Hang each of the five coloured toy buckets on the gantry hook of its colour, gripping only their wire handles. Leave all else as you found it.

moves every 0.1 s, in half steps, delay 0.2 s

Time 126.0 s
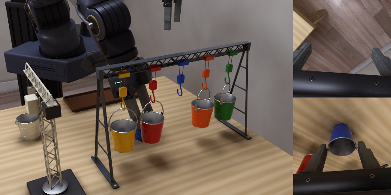C527 R501597412533594490528500596056e432502465 L522572528500600500533500594110e489487595

hold
R501478503497508491500
R503458503494516481500
R505448504491520476500
R507448504488520473500
R509454505487522475500
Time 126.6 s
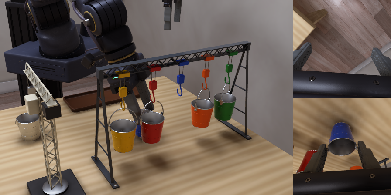C527 R501593412538591486533500594055e429499467 L522572528500600500533500594110e489487595

R509460505486522474500
R513466506486522474500
R511470506485522476500
R513474506483522475500
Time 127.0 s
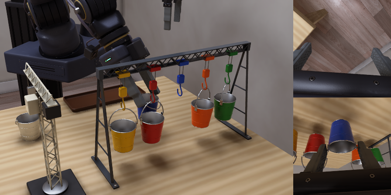C527 R503583413552580471548501588055e424493474 L522572528500600500533500594110e489487595

R515478507481522475500
R515482507480522477500
R513482504480522478500
R512484502480522478500
